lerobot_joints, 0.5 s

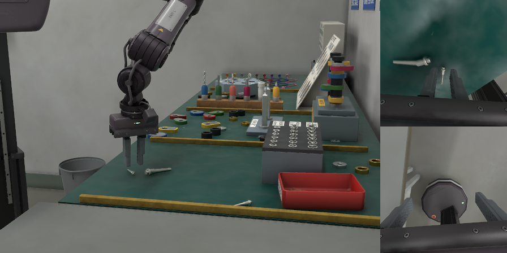R joints -8 1 -3 112 3 -104 24, 403 -215 1004, 0 0 -100, -41 -91 0, 110. L joints 48 66 -89 115 -66 -26 -53, 275 271 949, -12 1 -99, -11 -99 0, 22. Torso joints 946. Base. Camera 1348 -226 1311, -83 51 -23, 53 85 -1
{"right_j1.pos": -8.2, "right_j2.pos": 1.1, "right_j3.pos": -2.5, "right_j4.pos": 112.2, "right_j5.pos": 2.8, "right_j6.pos": -104.0, "right_j7.pos": 24.4, "right_grip.pos": 100, "left_j1.pos": 48.0, "left_j2.pos": 66.4, "left_j3.pos": -89.0, "left_j4.pos": 115.1, "left_j5.pos": -66.5, "left_j6.pos": -25.7, "left_j7.pos": -53.0, "left_grip.pos": 20, "t1.pos": 945.7, "forward.pos": 0.0, "left.pos": 0.0, "turn_left.pos": 0.0}

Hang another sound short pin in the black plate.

{"right_j1.pos": -8.2, "right_j2.pos": 1.1, "right_j3.pos": -2.5, "right_j4.pos": 112.1, "right_j5.pos": 2.8, "right_j6.pos": -104.0, "right_j7.pos": 24.4, "right_grip.pos": 100, "left_j1.pos": 45.5, "left_j2.pos": 64.4, "left_j3.pos": -90.3, "left_j4.pos": 111.0, "left_j5.pos": -62.2, "left_j6.pos": -26.9, "left_j7.pos": -56.3, "left_grip.pos": 20, "t1.pos": 945.7, "forward.pos": 0.0, "left.pos": 0.1, "turn_left.pos": 0.0}
